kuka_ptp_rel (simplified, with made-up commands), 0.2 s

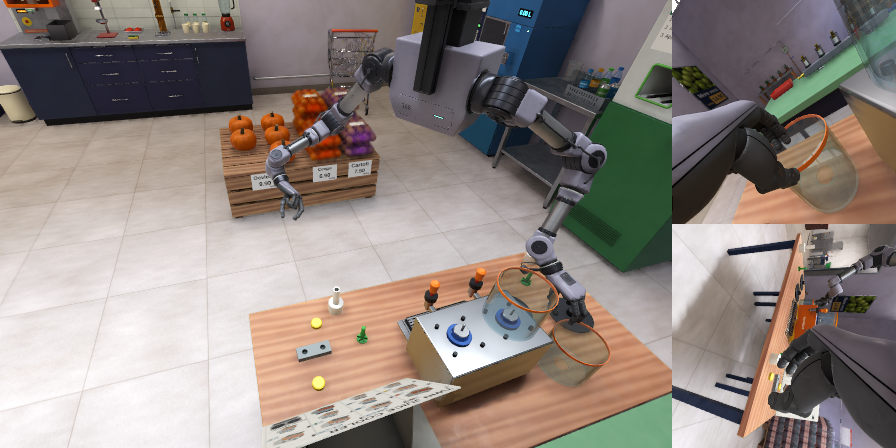R joints -6 38 85 99 -74 -156, 399 -341 171, 67 38 -64, -50 87 0, 36, tips 15 21 125, 23 72 125, 5 72 126, -11 40 66, -27 38 59. L joints -55 43 90 -43 -54 138, 134 636 171, 13 35 -93, -33 -87 -38, 36, tips 15 -21 124, 23 -72 125, 5 -72 126, -11 -40 66, -27 -38 60. Torso joints 607. Base. Camera 1088 511 1038, -58 -50 -64, -67 74 3

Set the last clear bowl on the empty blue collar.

R: GRIP(36.1)
L: PTP_REL {A1 2.23, A2 -1.81, A3 -2.75, A4 -1.62, A5 2.30, A6 0.13}
L: GRIP(24.9)
L: SET_thumb({thumb_x 0.0, thumb_y -4.1, thumb_z 0.0})
L: SET_index({index_x 0.1, index_y 3.4, index_z 0.0})
L: SET_middle({middle_x 0.0, middle_y 4.0, middle_z 0.0})
